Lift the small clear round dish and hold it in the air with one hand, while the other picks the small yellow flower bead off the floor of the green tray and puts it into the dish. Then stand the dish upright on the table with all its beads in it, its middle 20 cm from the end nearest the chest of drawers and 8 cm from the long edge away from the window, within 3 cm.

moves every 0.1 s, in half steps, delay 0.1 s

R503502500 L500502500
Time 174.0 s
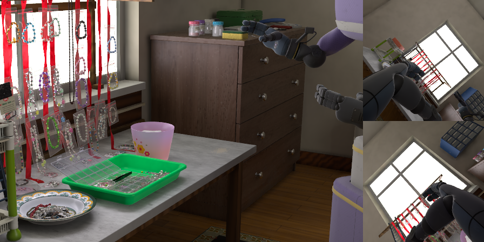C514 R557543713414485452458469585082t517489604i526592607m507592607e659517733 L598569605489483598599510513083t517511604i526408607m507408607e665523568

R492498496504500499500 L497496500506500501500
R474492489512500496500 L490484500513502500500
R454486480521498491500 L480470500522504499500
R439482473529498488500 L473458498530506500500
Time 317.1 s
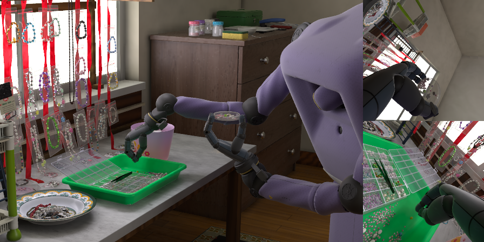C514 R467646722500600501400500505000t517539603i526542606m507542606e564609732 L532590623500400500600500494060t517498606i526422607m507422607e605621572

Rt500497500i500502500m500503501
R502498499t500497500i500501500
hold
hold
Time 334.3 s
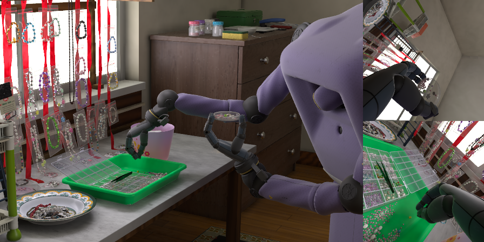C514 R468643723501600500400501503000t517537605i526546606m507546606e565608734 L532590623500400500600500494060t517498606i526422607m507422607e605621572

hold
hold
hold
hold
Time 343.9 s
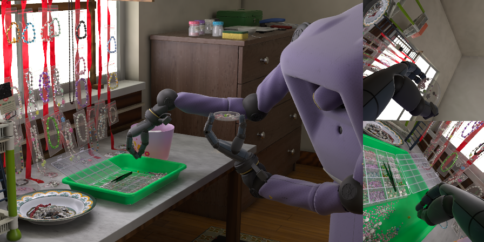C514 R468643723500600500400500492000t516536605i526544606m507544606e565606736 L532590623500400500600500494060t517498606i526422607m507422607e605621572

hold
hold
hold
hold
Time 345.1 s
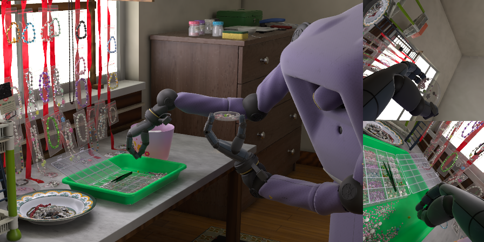C514 R468643723500600499400500492000t517535604i526544606m507544606e565606736 L532590623500400500600500494060t517498606i526422607m507422607e605621572

hold
hold
hold
hold
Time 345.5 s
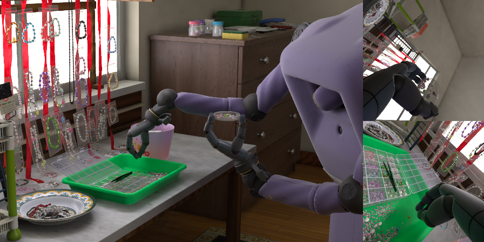C514 R468643723500600499400500492000t517535604i526543606m507543606e565606736 L532590623500400500600500494060t517498606i526422607m507422607e605621572

hold
hold
Ri500499499
hold
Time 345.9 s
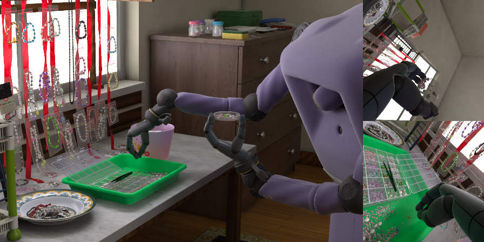C514 R468643723500600500400500492000t517535604i526543606m507543606e565606736 L532590623500400500600500494060t517498606i526422607m507422607e605621572

Ri500498499
Rt499501500
hold
hold
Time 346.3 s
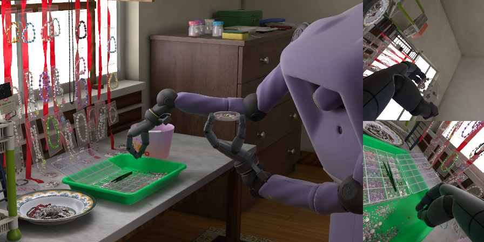C514 R468643723500600500400500492000t517535604i526543606m507543606e565606736 L532590623500400500600500494060t517498606i526422607m507422607e605621572

Ri500500499m500502500
Rt499496500i500504500m500506500
Rt499492501i500508501m500510501
Rt499491501i500509501m500510501
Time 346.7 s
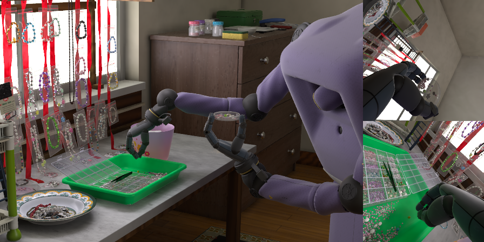C514 R468643723500600500400500492000t516535604i526544606m507544606e565606736 L532590623500400500600500494060t517498606i526422607m507422607e605621572

hold
Rt501497501m500503500
hold
hold
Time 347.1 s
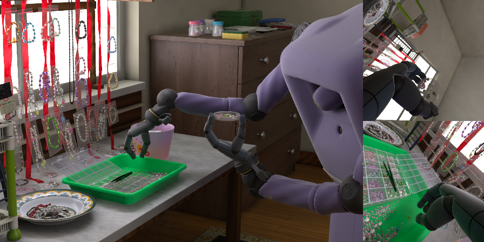C514 R468643723500600500400500492011t516526605i526554607m507554607e565606736 L532590623500400500600500494060t517498606i526422607m507422607e605621572

Rt501501500
hold
hold
R502508496
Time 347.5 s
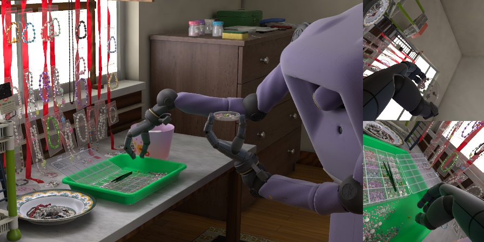C514 R468643723500600500400500492011t517527606i526554607m507554607e565606736 L532590623500400500600500494060t517498606i526422607m507422607e605621572

R502516493
R503526490501502502500
R503530490
R502532493
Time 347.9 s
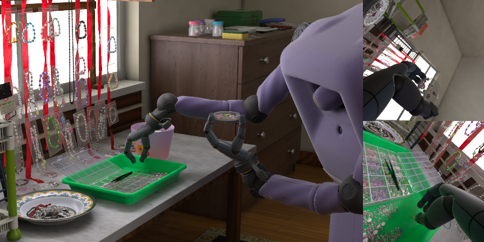C514 R468647721500600500400500492010t517527605i526554607m507554607e565607735 L532590623500400500600500494060t517498606i526422607m507422607e605621572

R502532496
R502526496
R502518499
R502510499
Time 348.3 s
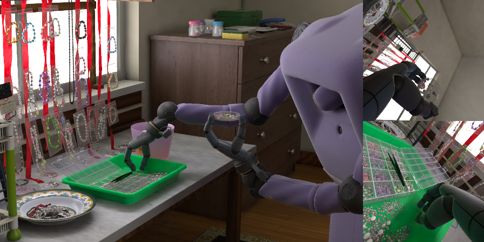C514 R468653721500600500400500493010t517527605i526554607m507554607e566609733 L532590623500400500600500494060t517498606i526422607m507422607e605621572

hold
hold
hold
hold
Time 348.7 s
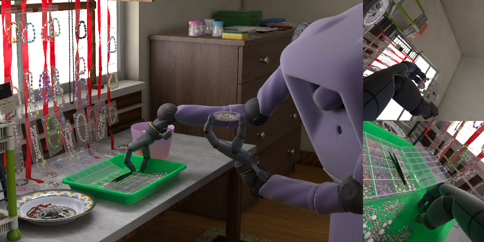C514 R468654721500600500400500493010t517527605i526554607m507554607e566609733 L532590623500400500600500494060t517498606i526422607m507422607e605621572

hold
hold
hold
hold
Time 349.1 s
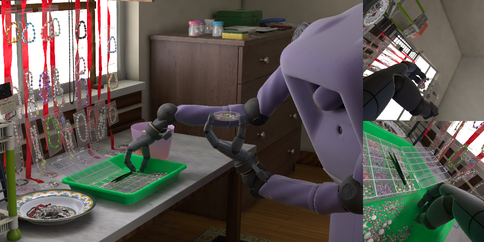C514 R468654720499600500400499493010t517527605i526554607m507554607e566609732 L532590623500400500600500494060t517498606i526422607m507422607e605621572

hold
hold
hold
R501502502502500499500
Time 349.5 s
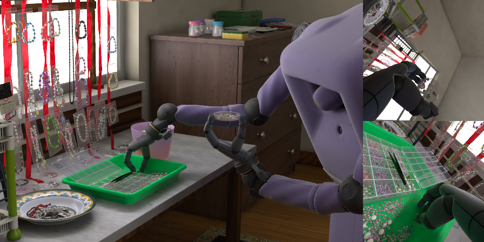C514 R468654720499600500400499493010t517527605i526554607m507554607e566609732 L532590623500400500600500494060t517498606i526422607m507422607e605621572

hold
hold
hold
Rt500505500i500494500m500494500
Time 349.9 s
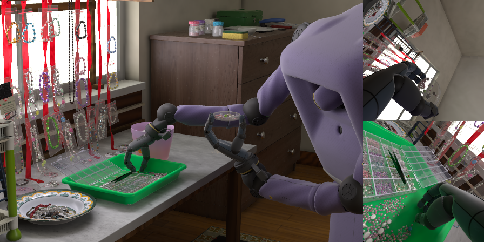C514 R468654721500600501400500493010t517527605i526554607m507554607e565609732 L532590623500400500600500494060t517498606i526422607m507422607e605621572

hold
Ri500494500m500494500
Rt500504500i500494500m500494500
Rt500504500
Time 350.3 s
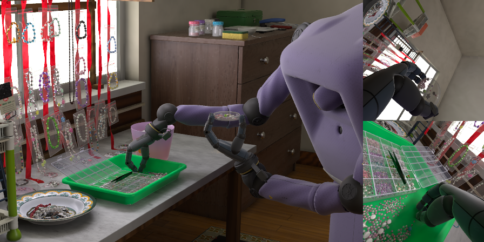C514 R468654721500600501400500493000t517532606i526548607m507548607e565609732 L532590623500400500600500494060t517498606i526422607m507422607e605621572

Rt500504500
Rt500506498i500495498m500497499
R502500499t500507497i500495497m500497498
hold
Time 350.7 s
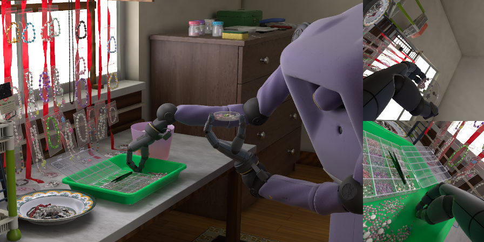C514 R468654721500600501400500493000t517535606i526544607m507544607e565609732 L532590623500400500600500494060t517498606i526422607m507422607e605621572

Rt501509497i500494497m500497498
Rt501510497i500494497
Ri500493497m500497499
Rt501511496i500493496m500496498
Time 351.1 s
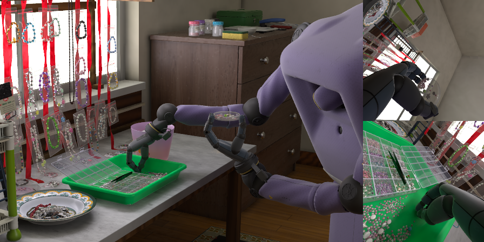C514 R468654721500600501400500493000t517536605i526543606m507543606e565609732 L532590623500400500600500494060t517498606i526422607m507422607e605621572

Rt501511496i500492496
hold
Rt501513495i500491495m500495498
Rt501509497i500494497m500497499
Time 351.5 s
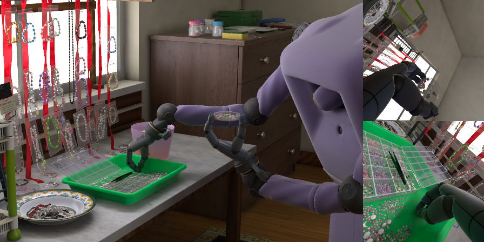C514 R468654721500600501400500493000t517537605i526543606m507543606e565609732 L532590623500400500600500494060t517498606i526422607m507422607e605621572

hold
hold
Rt501508497
Ri500494497
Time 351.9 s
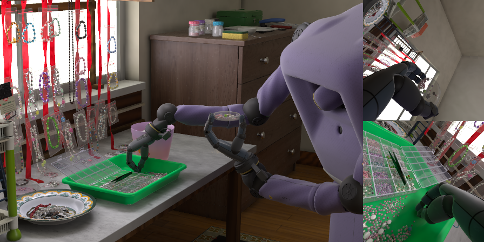C514 R468654721500600501400500493000t517537605i526543606m507543606e565609732 L532590623500400500600500494060t517498606i526422607m507422607e605621573

hold
hold
hold
hold
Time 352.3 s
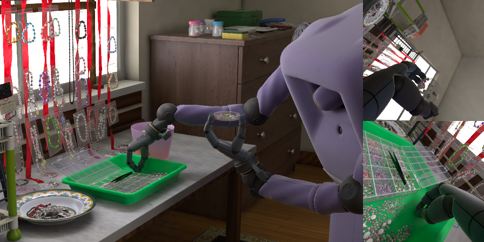C514 R468654721500600501400500493000t517537605i526543606m507543606e565609732 L532590623500400500600500494060t517498606i526422607m507422607e605621573

hold
Rt501509496
Ri500493496
Rt501510496m500496498
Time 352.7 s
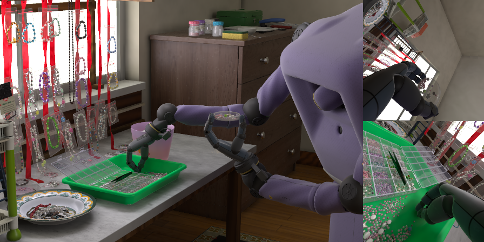C514 R468654721500600501400500493000t517537605i526543606m507543606e565609732 L532590623500400500600500494060t517498606i526422607m507422607e605621573

Rt501512495i500491495
hold
Rt501513495m500495498
Ri500490495m500494498
